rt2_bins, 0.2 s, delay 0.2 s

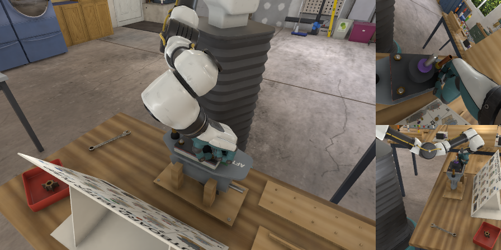R 502 -411 190, 0 0 -100, 19 98 0, 0, tips 18 36 105, 19 59 106, 7 43 70, -10 40 62, -21 40 56. Base. Camera 781 -631 562, -70 38 -61, 47 88 1

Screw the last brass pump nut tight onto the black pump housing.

0 127 127 128 129 127 64 255 128 126 129 128 128 128 128 128 127 128 128 127 128 128 127 128 128 128
